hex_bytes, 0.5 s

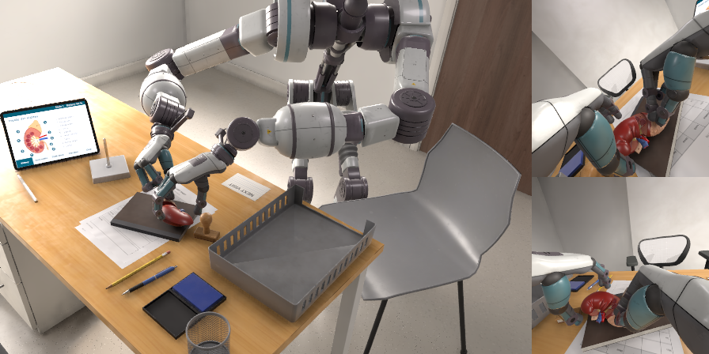R -234 789 1035, 40 73 -56, -68 -18 -72, 0, tips 18 46 154, 27 58 153, 9 54 88. L -187 781 961, -22 95 -22, 82 30 49, 86, tips 21 -5 153, 30 -111 155, 5 -112 154. Camera 839, 2 57 82, 100 -4 0

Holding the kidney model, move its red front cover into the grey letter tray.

7FF8007FF800800800FFF8008008008008008008008008007D27F58AD8537887F554F7F87CA80C8018298057FF836807
